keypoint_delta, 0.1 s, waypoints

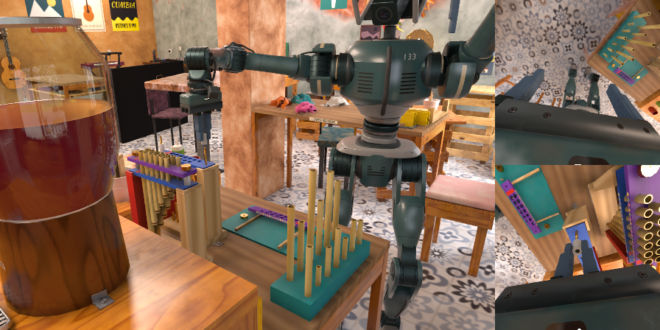R -131 274 1012, -1 100 0, -74 0 -68, 15. L 494 3 823, 0 100 0, -96 0 29, 110. Base. Camera 615, -1 34 94, 100 2 0

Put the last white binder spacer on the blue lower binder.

R500500500496500497503500503 L500500500 B500499501
